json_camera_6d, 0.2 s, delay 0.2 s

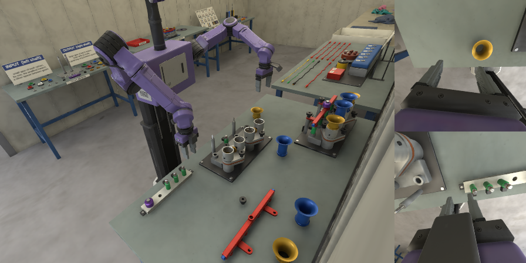R -34 95 990, 11 80 59, -66 50 -56, 36. L 396 -266 1338, 10 80 59, -80 42 -44, 78. Base. Camera 781, -10 -80 -59
{"right": {"position": [-0.034, 0.095, 0.990], "rotation": [0.739, 0.332, -0.585, -0.665, 0.498, -0.557], "gripper": 0.036}, "left": {"position": [0.396, -0.266, 1.338], "rotation": [0.596, 0.427, -0.680, -0.797, 0.417, -0.436], "gripper": 0.078}, "base": [0.000, 0.000, 0.000]}

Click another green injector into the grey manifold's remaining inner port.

{"right": {"position": [-0.068, 0.137, 0.990], "rotation": [0.739, 0.333, -0.585, -0.666, 0.491, -0.562], "gripper": 0.036}, "left": {"position": [0.396, -0.266, 1.338], "rotation": [0.596, 0.427, -0.680, -0.797, 0.418, -0.436], "gripper": 0.078}, "base": [0.000, 0.000, 0.000]}
